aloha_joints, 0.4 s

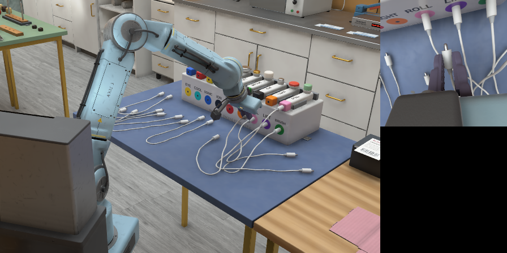R joints 7 29 -46 102 41 39 -58, 517 -358 99, 45 -28 -85, -53 -85 0, 12. Torso joints 343. Camera -834 -489 706, 88 20 -44, 24 -97 2
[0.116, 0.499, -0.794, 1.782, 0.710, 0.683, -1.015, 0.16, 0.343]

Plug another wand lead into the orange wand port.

[0.174, 0.581, -0.847, 1.550, 0.617, 0.890, -0.983, 0.00, 0.343]
